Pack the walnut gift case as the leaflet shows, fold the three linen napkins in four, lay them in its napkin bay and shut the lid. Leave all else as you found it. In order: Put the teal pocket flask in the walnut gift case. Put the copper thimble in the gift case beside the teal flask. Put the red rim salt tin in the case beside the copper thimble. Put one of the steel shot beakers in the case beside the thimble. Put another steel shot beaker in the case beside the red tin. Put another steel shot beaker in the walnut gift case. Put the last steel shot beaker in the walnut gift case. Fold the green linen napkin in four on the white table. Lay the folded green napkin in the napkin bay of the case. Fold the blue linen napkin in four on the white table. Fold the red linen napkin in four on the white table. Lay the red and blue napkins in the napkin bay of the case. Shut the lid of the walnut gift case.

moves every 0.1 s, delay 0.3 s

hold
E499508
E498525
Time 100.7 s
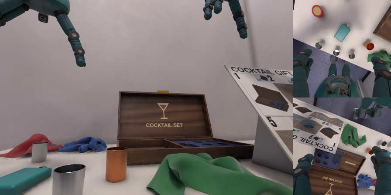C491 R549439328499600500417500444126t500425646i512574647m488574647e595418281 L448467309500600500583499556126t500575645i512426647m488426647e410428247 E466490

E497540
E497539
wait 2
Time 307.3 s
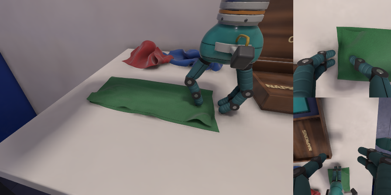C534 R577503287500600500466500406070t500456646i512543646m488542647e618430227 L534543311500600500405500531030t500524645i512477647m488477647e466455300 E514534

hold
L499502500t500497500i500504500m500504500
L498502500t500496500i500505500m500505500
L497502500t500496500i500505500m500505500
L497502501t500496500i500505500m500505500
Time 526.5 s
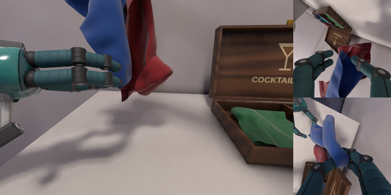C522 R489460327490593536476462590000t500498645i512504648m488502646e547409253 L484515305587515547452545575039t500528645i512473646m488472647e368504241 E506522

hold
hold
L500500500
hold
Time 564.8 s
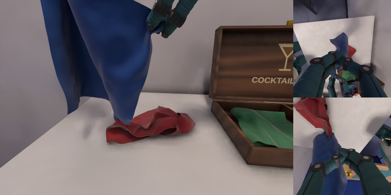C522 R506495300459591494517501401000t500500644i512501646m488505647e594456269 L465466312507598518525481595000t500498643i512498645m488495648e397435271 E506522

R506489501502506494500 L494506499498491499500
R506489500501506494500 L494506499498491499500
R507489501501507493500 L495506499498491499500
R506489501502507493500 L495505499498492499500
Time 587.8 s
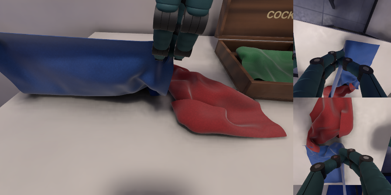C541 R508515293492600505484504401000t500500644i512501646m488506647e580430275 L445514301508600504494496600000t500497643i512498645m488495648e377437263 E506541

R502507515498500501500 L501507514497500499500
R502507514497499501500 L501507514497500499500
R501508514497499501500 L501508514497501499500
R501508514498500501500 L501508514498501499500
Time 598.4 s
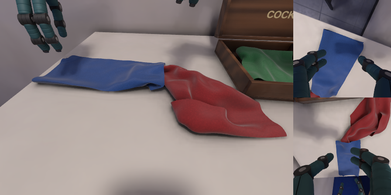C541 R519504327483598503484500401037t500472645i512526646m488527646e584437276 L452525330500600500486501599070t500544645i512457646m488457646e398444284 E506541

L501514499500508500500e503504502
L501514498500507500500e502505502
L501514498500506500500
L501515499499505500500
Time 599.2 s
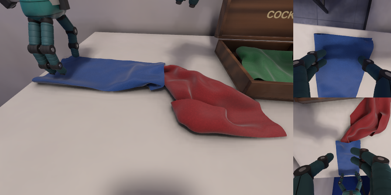C541 R519504327483598503484500401037t500472645i512526646m488527646e584437276 L453537329500600498508502600070t500544645i512457646m488457646e400450286 E506541

L500504500
hold
hold
hold
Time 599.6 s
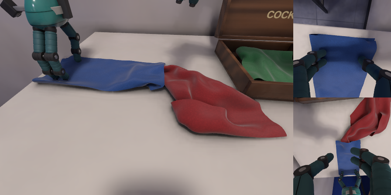C541 R519504327483598503484500401037t500472645i512526646m488527646e584437276 L453540329500600499508501600069t500544645i512457646m488457646e400451287 E506541

L497503500
L493502500t500501501
L489502500499500500500
L488503500
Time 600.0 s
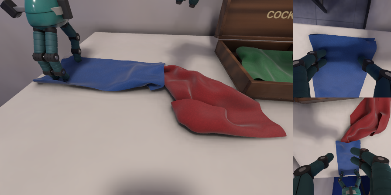C541 R519504327482598503484500401037t500472645i512526646m488527646e584437276 L453540329500600499508501600069t500544645i512457646m488457646e400451286 E506541

L487503501
L487503501
L487503501t500499500
L487503500
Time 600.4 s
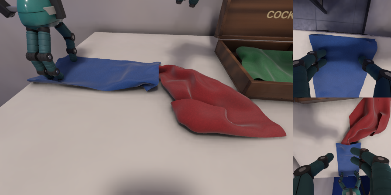C541 R519504327482598503484500401037t500472645i512526646m488527646e583437276 L449540329500600500509500600071t500545646i512457646m488457646e397451285 E506541

L488503500
L490503500
L494503500
hold
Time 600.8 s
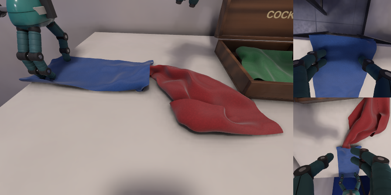C541 R519504327482598503484500401037t500472645i512526646m488527646e583437276 L444540330500600500509500600070t500545645i512457646m488457646e394451283 E506541

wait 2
L498499499t500491500i500509500m500509500
L497495499t500488500i500512500m500512500e501494499
L497488500498498500500t500488500i500512500m500512500
L497482501498496499500t500496500i500503500m500503500
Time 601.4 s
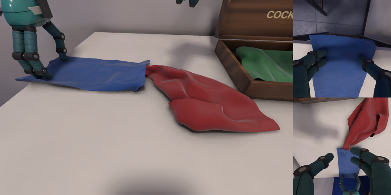C541 R519504327482598503484500401037t500472645i512526646m488527646e583437276 L443540330500600500509500600070t500544645i512457646m488457646e394451283 E506541

L495487501496493498500t500486497i500510498m500510498
L493493502494490498500t500497500i500503500m500503500
L493497502493488498500t500494499i500505500m500505500
L494498501493488498500t500488497i500510498m500511498
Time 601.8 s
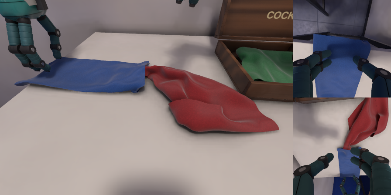C541 R519505327483598503484500401037t500472645i512526646m488527646e583437276 L442535330501600497504503600047t500532646i512468646m488469646e393448281 E506541

L494499501493488498500t500501501i500500501m500500501
L493499501493488498500m500497501
L493499502493487497500t500508502
L493499502493487497500
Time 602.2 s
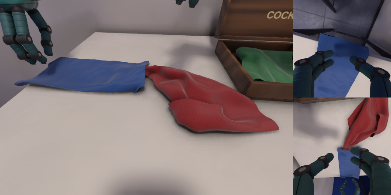C542 R519505327483598503484500401037t500472645i512526646m488527646e583437276 L439533330506599487487513598025t500520643i512478645m488478645e393450282 E506541

L493499501493488498500
L493499501493488498500
L493499501493488498500e501502502
L493499501493488498500e501502502
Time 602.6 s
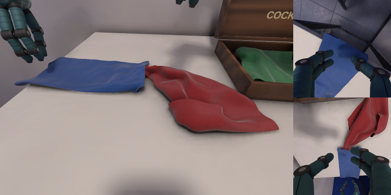C541 R519505327483598503484500401037t500472645i512526646m488527646e583437276 L436532331513597479470524592038t500528645i512473647m488473647e393452282 E506541

L493499501493488498500e500504501
L493498502493487498500e500505500
L493499501493488498500e500506500
L494499501494488497500e500506500
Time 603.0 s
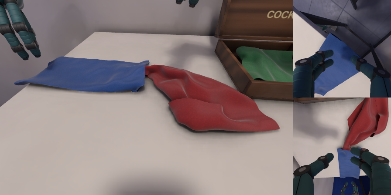C541 R519504327483598503484500401037t500472645i512526646m488527646e584437276 L433531331520594471455535582038t500528645i512473647m488473647e393453283 E506541

L495500501494488497500e499506499
L495502500494489496500e498507499
L496506499495490495500
L497504500497490494500
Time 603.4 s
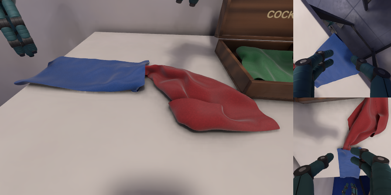C541 R519504327483598503484500401037t500472645i512526646m488527646e583436276 L430530332530590467442544569038t500528645i512473647m488473647e393455282 E506541

L498504500497490494500
L498506500497490494500
L499506500497490494500
L498506500497490494500
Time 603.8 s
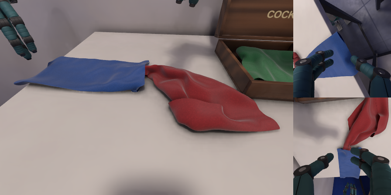C542 R519504327483598503484500401037t500472645i512526646m488527646e584437276 L429532332542585467437553556038t500528645i512473647m488473647e391459281 E506541

L498506500497491494500
L498506500497491494500e493512494
L499506500498490494500e491515492
L499506500497490494500e491516491
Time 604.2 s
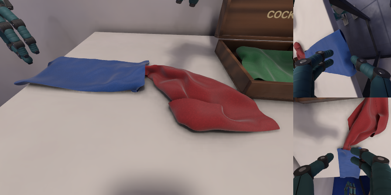C541 R519504327482598503484500401037t500472645i512526646m488527646e584437276 L429534332554579470434562544038t500528645i512473647m488473647e388463279 E506541

L499505499497491494500e492515491
L499507499497491494500e492516491
L498505500498490494500e491514491
L498506499497490495500e492515490
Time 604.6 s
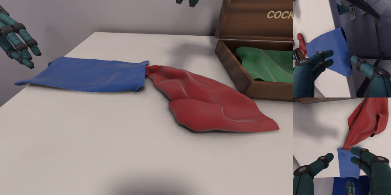C542 R519504327482598503484500401037t500472645i512526646m488527646e584437276 L428537332565572475435569531038t500528645i512473647m488473647e385470276 E506541

L499506500497490494500e493515490
L499506500497491494500e493515490
L499506499497492495500e494515490
L499504500498492495500e494513490
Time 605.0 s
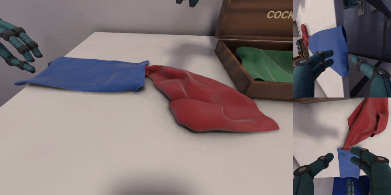C542 R519504327483598503484500401037t500472645i512526646m488527646e583437276 L428539332574565482437576519038t500528645i512473647m488473647e381476272 E506541

L499502500499494496500e496509492
L500504499499496498500
hold
L500500500
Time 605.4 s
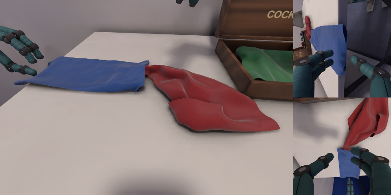C542 R519504327482598503484500401037t500472645i512526646m488527646e584437276 L428541332580559489442581509038t500528645i512473647m488473647e379481268 E506541

hold
hold
L502502500t500504500i500496500m500496500
L504505500
L506507499
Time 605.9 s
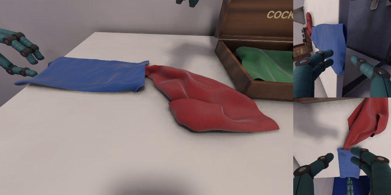C541 R519504327483598503484500401037t500472645i512526646m488527646e583437276 L428541332581558491443582507038t500528645i512473647m488473647e379482267 E506541

L507506499
L509505499
L510504499
L509502499
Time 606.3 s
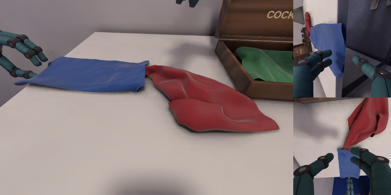C541 R519504327483598503484500401037t500472645i512526646m488527646e583437276 L430544332581558491443582507045t500532645i512469647m488469647e379483267 E506541

L509500499
L509500499
L508500499
L507500499
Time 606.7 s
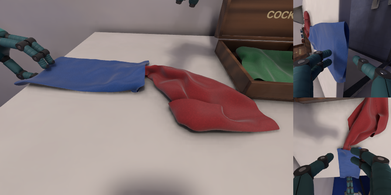C541 R519504327483598503484500401037t500472645i512526646m488527646e583437276 L434545331581558490443582507046t500532645i512469647m488469647e379484267 E506541

L506500499
L504500499
hold
hold
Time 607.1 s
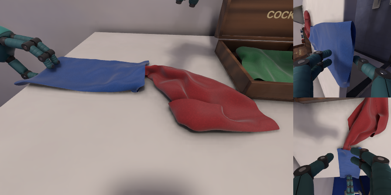C541 R519504327483598503484500401037t500472645i512526646m488527646e583437276 L437545331581558490443582507046t500532645i512469647m488469647e379484267 E506541

hold
L499499501t500492500i500506500m500508500
L498498501t500490500m500510500
L498498500t500495500i500506500m500505500
L498498500t500501500i500506500m500505500
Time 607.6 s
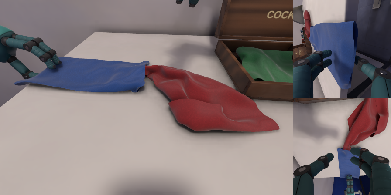C541 R519504327483598503484500401037t500472645i512526646m488527646e584437276 L437545331581558491443582507043t500530646i512470647m488471647e379484267 E506541

L498497500t500497499i500502499m500502499
L498497500t500492498i500504499m500505499
L498498500t500491498i500504499m500505499
L498498500t500499500i500501500m500501500
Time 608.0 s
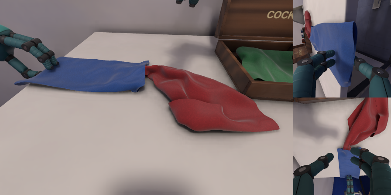C541 R519504327483598503484500401037t500472645i512526646m488527646e584437276 L436544331581558491443582507031t500525645i512477647m488478647e379483267 E506541

Lt500494499i500507499m500506499
Lt500503502i500500501m500498501
hold
hold
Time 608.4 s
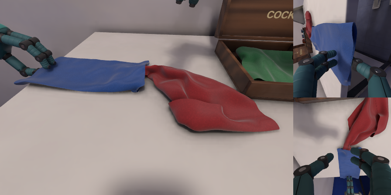C541 R519504327483598503484500401037t500472645i512526646m488527646e584437276 L436543331581558491443582507020t500518644i512481646m488482646e379483267 E506541

Lt500502500
Lt500495500i500505500m500504500
L499499500m500505500
L498498501t500495500i500506500m500505500
L497498501t500494500i500506500m500505500
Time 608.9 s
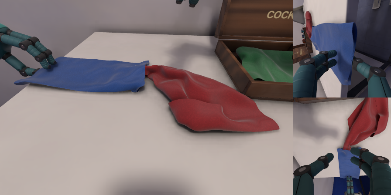C541 R519504327483598503484500401037t500472645i512526646m488527646e584437276 L436543331581558491443582507024t500521646i512480647m488480647e379483267 E506541

L497498500t500494500i500506500m500505500
L497498500t500494500i500506500m500505500
L497498501t500494500i500506500m500505500
L498499501t500494500i500506500m500505500
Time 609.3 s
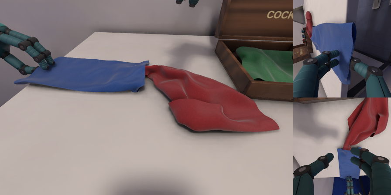C541 R519504327483598503484500401037t500472645i512526646m488527646e584437276 L435542331581558490443582507010t500514646i512487647m488486647e378483267 E506541

Lt500494500i500506500m500505500
Lt500494499i500507499m500506499
Lt500497498m500507499
Lt500497498i500504498m500507499
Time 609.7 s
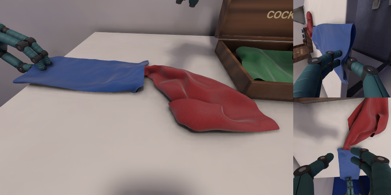C541 R519504327483598503484500401037t500472645i512526646m488527646e584437276 L434541331581558491443582507000t500508646i512493648m488491647e378482267 E506541

Lt500495498i500505498m500503499
Lt500486494i500512495m500509495
Lt500477488i500519491m500516491
Lt500472484i500523488m500521489
